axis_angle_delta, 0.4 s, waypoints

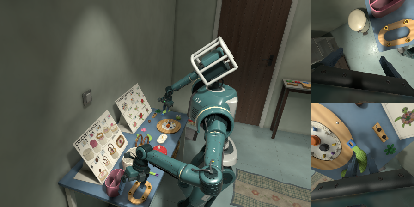R 317 -563 85, 12 -14 -98, 70 -69 18, 29. L 426 417 189, 28 13 -95, -70 -65 -30, 110. Base. Camera 256 1146 1003, 8 -89 -45, -100 -10 2

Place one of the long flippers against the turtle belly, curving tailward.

right position: 1.1 3.1 0.0; rotation: -0.22 0.06 0.97 26.0; gripper: 0.0
